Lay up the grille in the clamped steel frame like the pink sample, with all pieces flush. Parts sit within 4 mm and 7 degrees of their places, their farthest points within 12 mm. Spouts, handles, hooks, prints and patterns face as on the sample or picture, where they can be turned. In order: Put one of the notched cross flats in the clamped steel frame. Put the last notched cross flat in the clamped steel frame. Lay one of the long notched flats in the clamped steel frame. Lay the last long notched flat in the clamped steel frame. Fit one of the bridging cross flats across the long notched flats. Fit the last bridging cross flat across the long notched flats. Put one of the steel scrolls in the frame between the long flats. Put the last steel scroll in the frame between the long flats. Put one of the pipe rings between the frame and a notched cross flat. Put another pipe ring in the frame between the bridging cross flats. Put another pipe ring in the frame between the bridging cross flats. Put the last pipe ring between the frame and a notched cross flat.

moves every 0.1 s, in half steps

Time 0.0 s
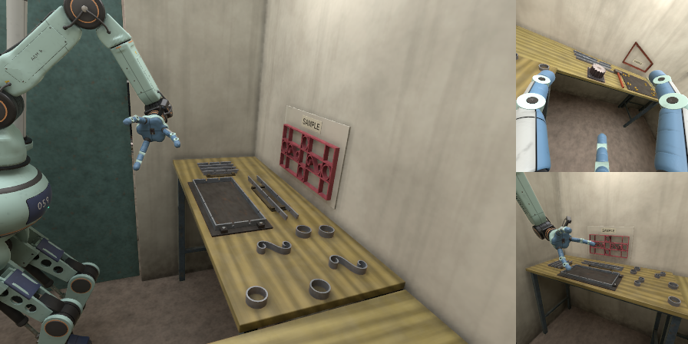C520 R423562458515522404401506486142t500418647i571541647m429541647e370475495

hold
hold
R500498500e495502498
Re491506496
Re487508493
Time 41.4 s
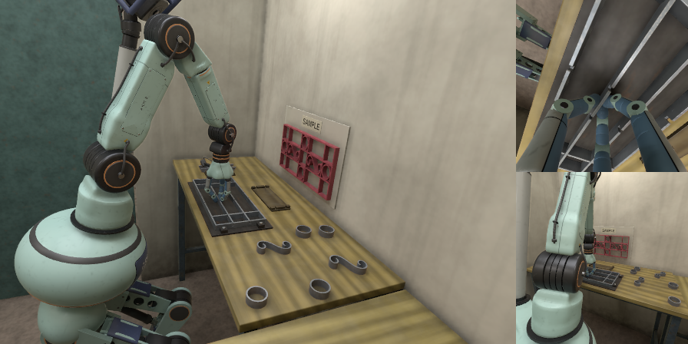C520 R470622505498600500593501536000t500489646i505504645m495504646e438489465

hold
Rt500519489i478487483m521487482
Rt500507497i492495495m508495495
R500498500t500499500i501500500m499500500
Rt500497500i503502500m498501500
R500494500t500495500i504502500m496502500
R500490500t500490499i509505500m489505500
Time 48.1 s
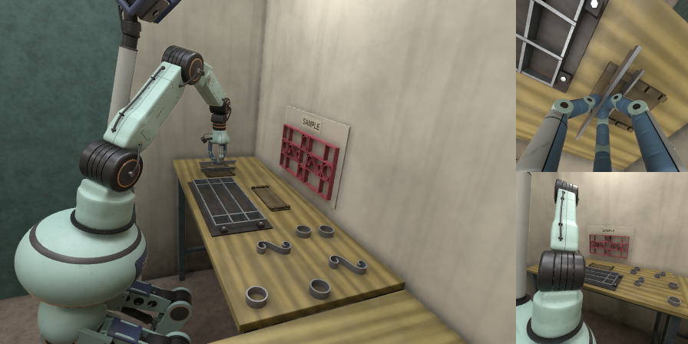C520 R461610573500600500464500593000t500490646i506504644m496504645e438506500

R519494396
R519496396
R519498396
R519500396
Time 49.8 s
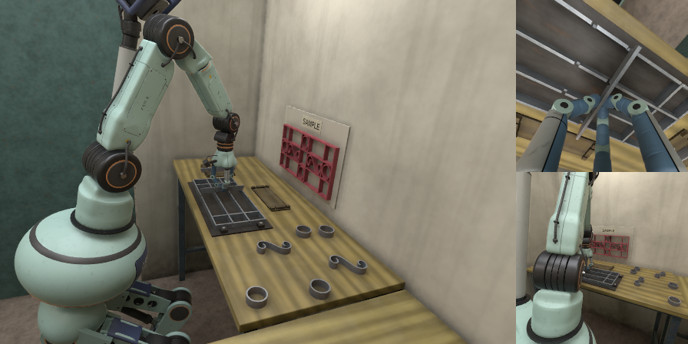C520 R472615515499600499464500593000t500490646i506504644m496504645e437489466

R503502501
R503506501
R503506501
R500506500
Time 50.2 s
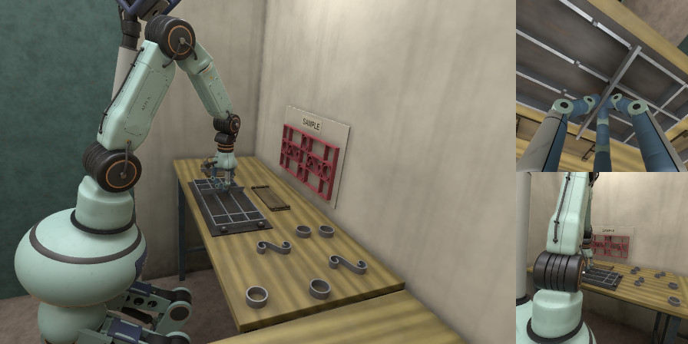C520 R473616515499600499464500593000t500490646i506504644m496504645e438490467

R500506500
R500508500
R500508500
R500510500
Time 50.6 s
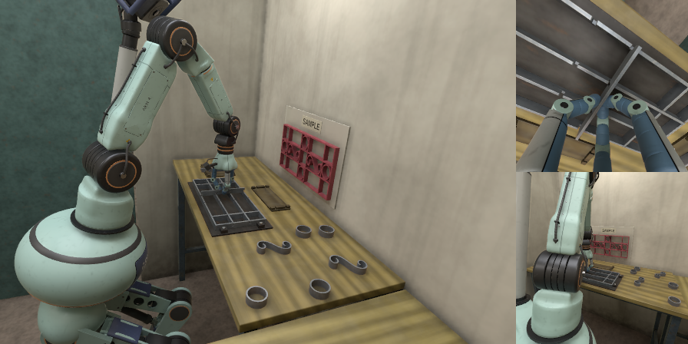C520 R473618515499600499464500593000t500490646i506504644m496504645e439490468

R500512500
R500514500
R500514500
R500512500
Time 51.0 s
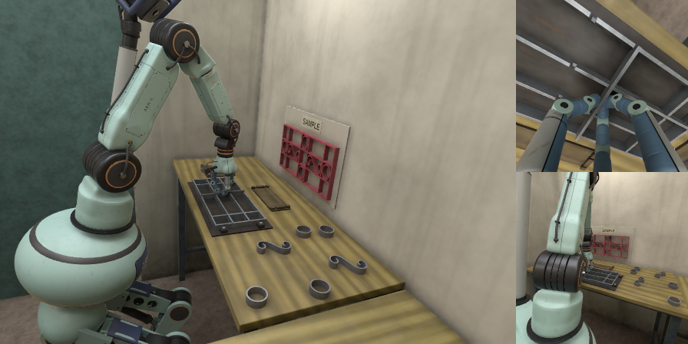C520 R473621515499600499464500593000t500490646i506504644m496504645e440491470

R500510500
R500508500
R500506500
hold
Rm526483476
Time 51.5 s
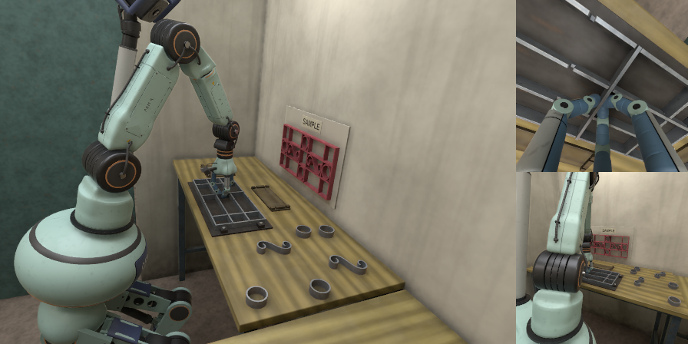C520 R473622515500600500464500593000t500490646i506504645m496504645e440492470

hold
Ri474484478
Rt500516490i482489486m518488484
R502502499t500501497i498498497m500498496
Rt500491501i511505502m487506501
R500500500498502501500t500489501i513507502m485507502
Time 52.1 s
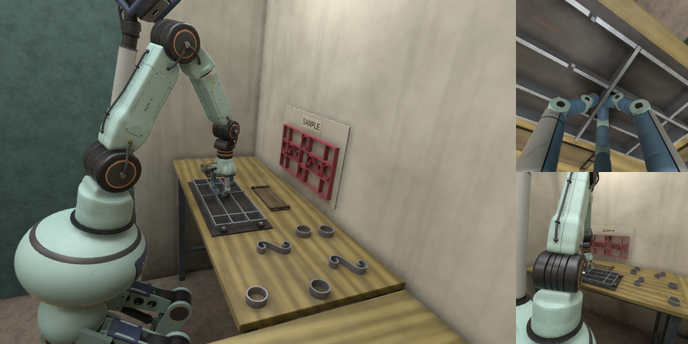C520 R473622515499600500464500593007t500485646i509506644m494505643e440492470

R501496502t500490501i514507503m483508503
R501494502t500495501i513507503m483507504
R501486502t500499500i512506503m483506504
R500476504500500500500t500501500i511504502m484505504
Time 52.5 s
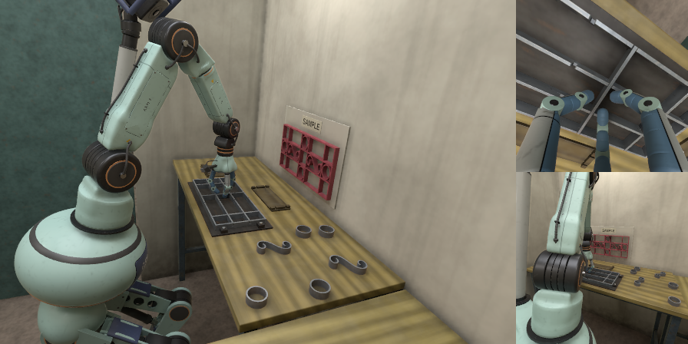C520 R473619515499600499464500593028t500478647i520512647m483511645e439491469

R498468517502500499500m487504503
R493464538504500495500i502500501
R488468566512500489500i495498500m504499500
R484474588519500485500i494497499m508497499
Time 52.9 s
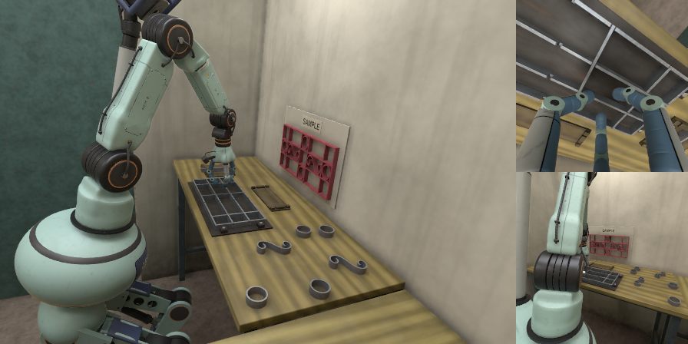C520 R471612526505600506464497593035t500479647i522512647m475513648e436489468

R480482597525500484500i495498499m509497499
R481490599529498482500
R481494604528498485500i498499500
R481496604523500492500m501499500
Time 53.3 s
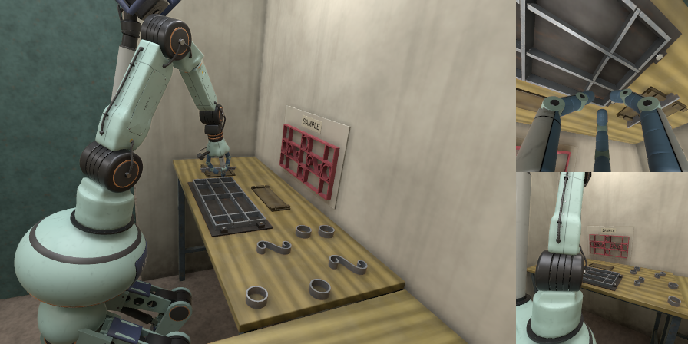C520 R467610548516596524462483591027t500479647i519511647m482511647e434490472

R483498607506500503500
R485502606488498511500
R483506612477498517500
R483508612471500518500
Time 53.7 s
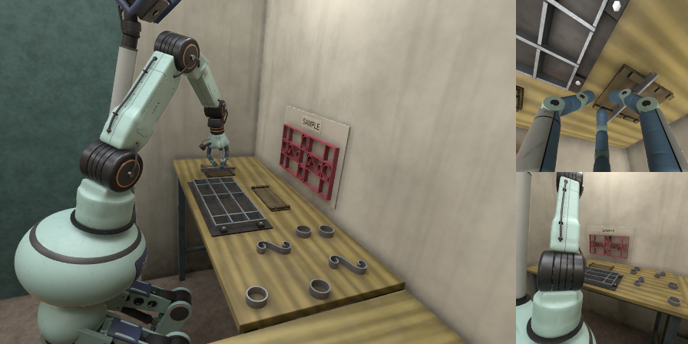C520 R463610571508599514463490593026t500479647i518510647m482510647e437498490

R483512600475500516500
R487518589479500511500
R491520564488500507500
R496520539495500503500
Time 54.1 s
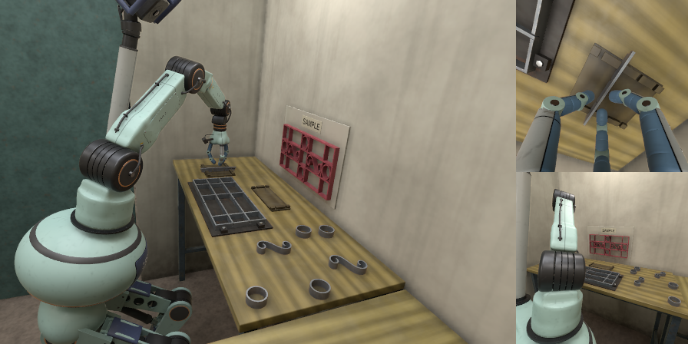C520 R460614587500600499464501593026t500479647i518510647m482510647e438515510

R498512517
R498504505500500500500
hold
hold
R503514501t500505500i495497500m505497500
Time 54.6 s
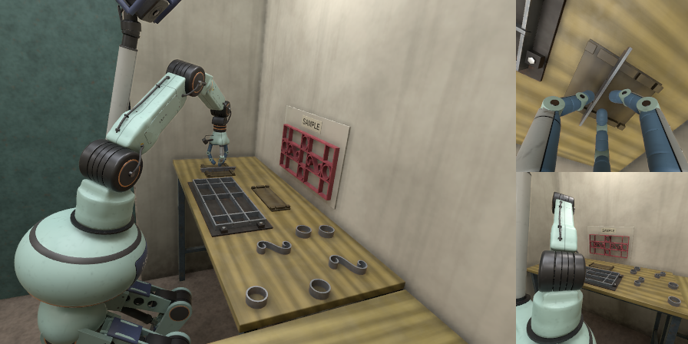C520 R460615589500600499464501593026t500479647i518510647m482510647e438518512

R503526501
R500528500t500505500i495497500m505497500
R500524500t500505500i495497500m505497500
R500518500t500505500i495497500m505497500
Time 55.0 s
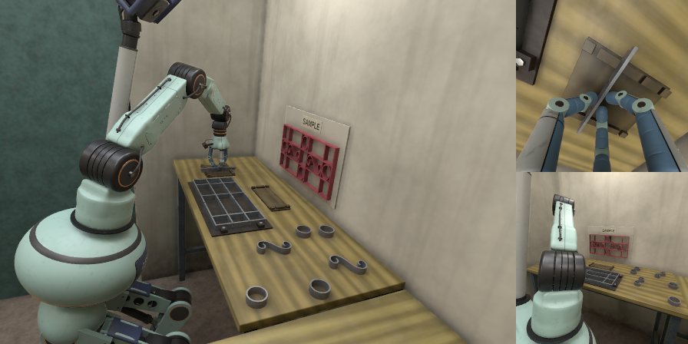C520 R460621589500600499464501593014t500484647i513507647m487507647e439520514

R500512500t500505500i495497500m505497500
Rt500505500i495497500m505497500
Rt500500499i499499499m506497499
Rt500502499i498498499m504497499
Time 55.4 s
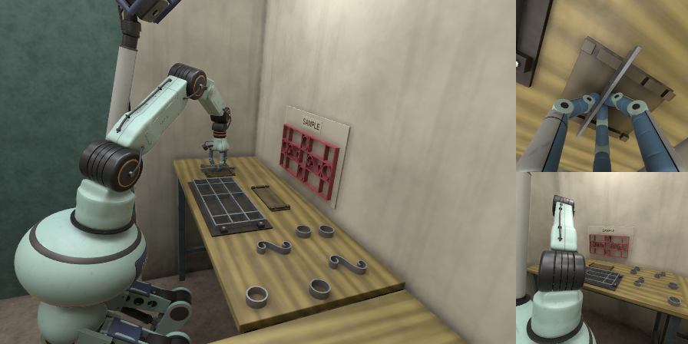C520 R460622589500600499464501593006t500488647i509506648m492506648e439520514

Rt500511494i487492491m512492491
Rt500521489i476486483m521487483
Rt500527483i470482474m528482474
Rt500525484m528483475
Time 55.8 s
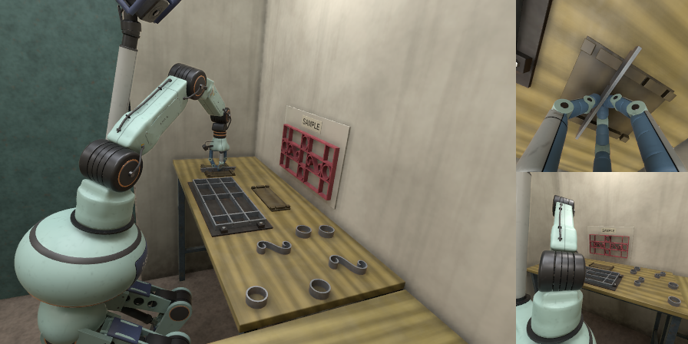C520 R460623589500600499464501593000t500490646i505504646m495504646e439520514

hold
hold
R500496500
R500492500
R500480500
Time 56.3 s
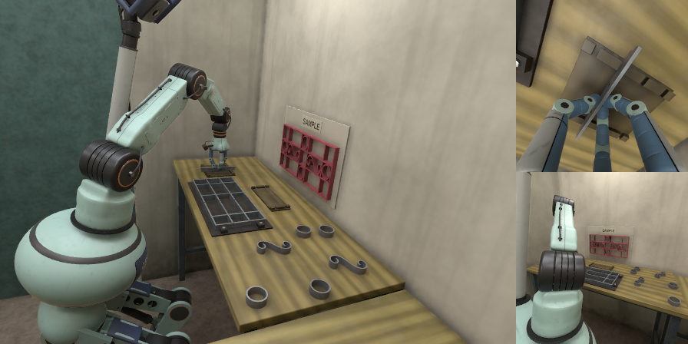C520 R460622589500600499464501593000t500490646i505504645m495504646e439520514

R501470497
R502464483
R506464465
R512468441
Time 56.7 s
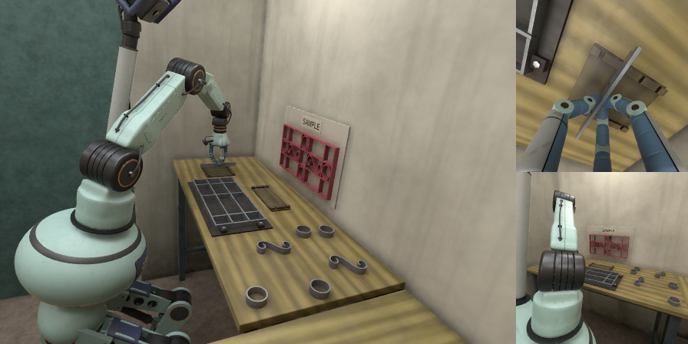C520 R461615585500600499464501593000t500490646i505504645m495504646e439515510

R516474421
R519480408
R518486404
R518490404
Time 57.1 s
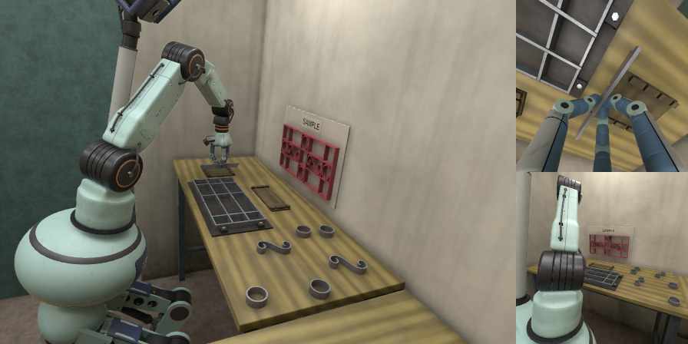C520 R464611567500600500464500593000t500490646i505504645m495504646e440503496

R519492401
R519494401
R519496405
R519500405
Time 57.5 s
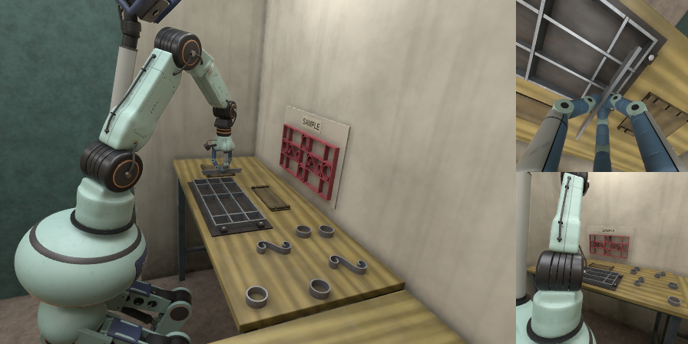C520 R469609545500600500464500593000t500490646i505504645m495504646e439495481

R519500401
R519502401
R518504404
R518508404498500501500
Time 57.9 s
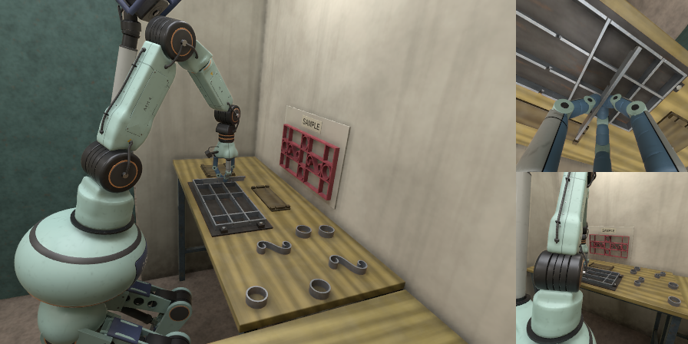C520 R473610524500600500464500593000t500490646i505504645m495504646e437490469

R519510408
R518512415
R516514428
R510516451
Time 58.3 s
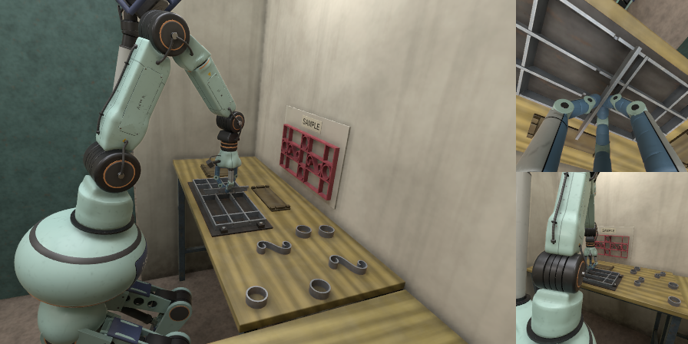C520 R477613506499600500464500593000t500490646i505504645m495504646e435488462

R505516472
R502510487
hold
hold
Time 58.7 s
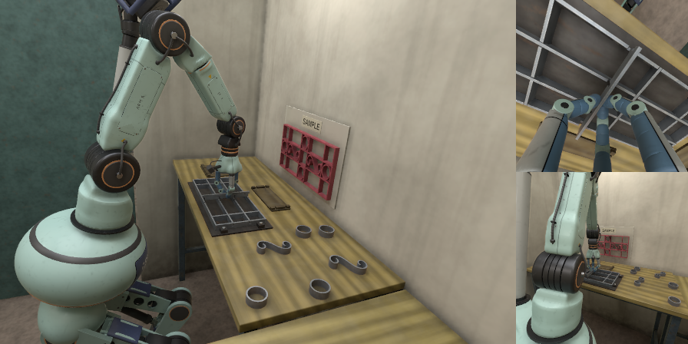C520 R478615502499600499464500593000t500490646i505504645m495504646e436488461

hold
R500502500
R500504500
R500506500
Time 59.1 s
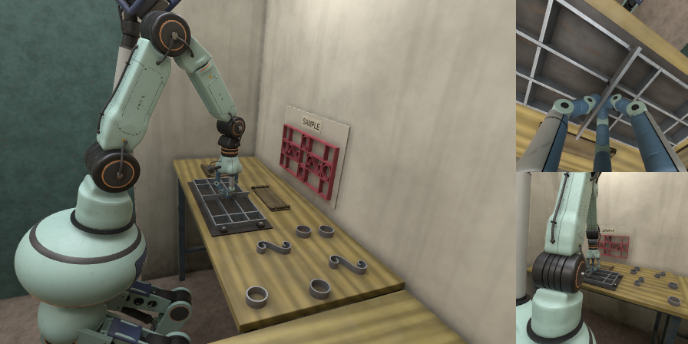C520 R478616502499600499464500593000t500490646i505504645m495504646e436488461

R500506500
R500506500
R500508500
R500508500
